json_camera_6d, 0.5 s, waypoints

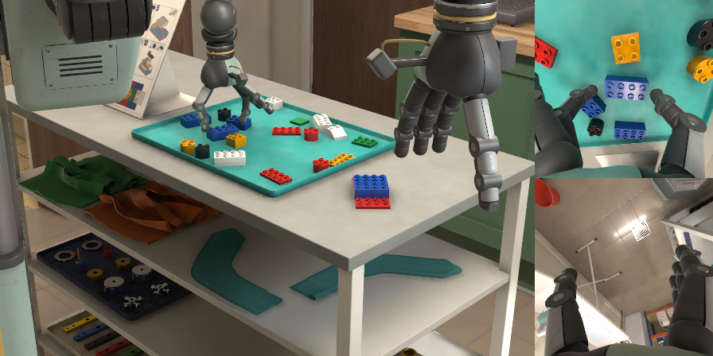R 192 -13 911, 1 92 40, -29 -38 88, 126, tips 0 -75 145, 23 74 147, 0 74 147, -23 74 147. L -95 -126 1926, 3 91 41, -88 22 -43, 72, tips 0 46 145, 23 -102 129, 0 -44 147, -23 -102 130. Base. Camera 702, -1 -92 -40
{"right": {"position": [0.192, -0.013, 0.911], "rotation": [-0.957, 0.124, -0.264, -0.291, -0.383, 0.876], "gripper": 0.126, "thumb": [0.000, -0.075, 0.145], "index": [0.023, 0.074, 0.147], "middle": [0.000, 0.074, 0.147], "ring": [-0.023, 0.074, 0.147]}, "left": {"position": [-0.095, -0.126, 1.926], "rotation": [0.482, 0.349, -0.804, -0.876, 0.224, -0.428], "gripper": 0.072, "thumb": [0.000, 0.046, 0.145], "index": [0.023, -0.102, 0.129], "middle": [0.000, -0.044, 0.147], "ring": [-0.023, -0.102, 0.130]}, "base": [0.000, 0.000, 0.000]}

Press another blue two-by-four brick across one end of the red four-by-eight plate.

{"right": {"position": [0.192, -0.013, 0.911], "rotation": [-0.957, 0.123, -0.264, -0.291, -0.384, 0.876], "gripper": 0.126, "thumb": [0.000, -0.075, 0.145], "index": [0.023, 0.074, 0.147], "middle": [0.000, 0.074, 0.147], "ring": [-0.023, 0.074, 0.147]}, "left": {"position": [-0.096, -0.110, 1.933], "rotation": [0.482, 0.349, -0.804, -0.876, 0.225, -0.428], "gripper": 0.072, "thumb": [0.000, 0.046, 0.145], "index": [0.023, -0.103, 0.129], "middle": [0.000, -0.043, 0.147], "ring": [-0.023, -0.103, 0.128]}, "base": [0.000, 0.000, 0.000]}
